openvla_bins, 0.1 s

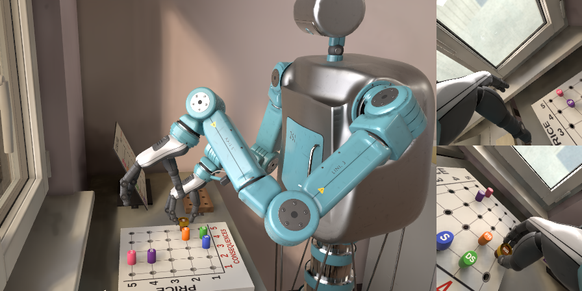R -101 215 1233, -3 95 30, -98 3 -19, 26, tips 15 26 124, 23 67 125, 6 67 125. L -136 107 904, -4 95 30, 96 -5 28, 96, tips 15 12 123, 21 -106 124, 4 -106 125. Base. Camera 639, 4 -95 -30

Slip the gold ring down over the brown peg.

128 129 128 128 128 128 31 128 128 128 128 128 128 128 128 128 128 128 128 128 128 128 255 128 128 128 128 128 128 128 128 128 128 128 128
